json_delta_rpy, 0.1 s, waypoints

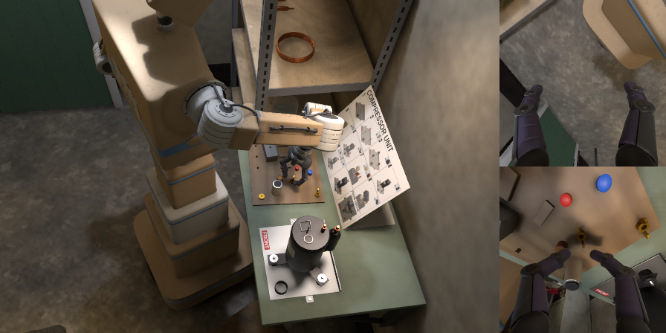R 315 -242 853, -20 -7 -98, 32 -95 0, 30, tips 0 -27 146, 0 19 147. L 40 356 642, 7 6 -100, -69 -72 -9, 126, tips 0 74 146, 0 -73 147. Base. Camera -252 -864 2181, 29 46 -84, 88 -48 4

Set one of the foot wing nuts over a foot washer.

{"right": {"position": {"x": 0.1, "y": -1.1, "z": 0.1}, "grip": 0.13, "thumb": {"thumb_x": 0.0, "thumb_y": 8.5, "thumb_z": -1.5}, "index": {"index_x": 0.0, "index_y": -9.6, "index_z": -3.5}}, "left": {"position": {"x": 0.1, "y": -0.6, "z": 0.4}, "rotation": {"roll": -0.2, "pitch": 0.0, "yaw": 0.0}, "thumb": {"thumb_x": 0.0, "thumb_y": 0.8, "thumb_z": -0.3}, "index": {"index_x": 0.0, "index_y": -0.2, "index_z": 0.1}}, "base": {"forward": 0.0, "left": -0.1, "turn_left": 0.1}}
